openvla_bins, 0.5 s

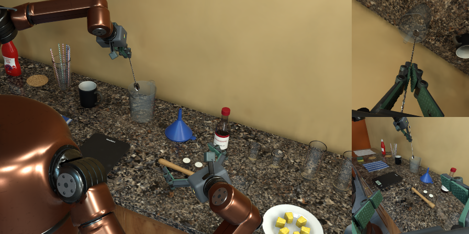R 35 119 1289, -35 -33 88, 87 -46 17, 138. L -191 -247 1726, 24 26 93, -97 1 25, 3. Camera 1166, 6 -80 -60

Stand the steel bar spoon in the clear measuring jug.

128 128 128 128 128 128 255 124 186 171 128 128 128 1
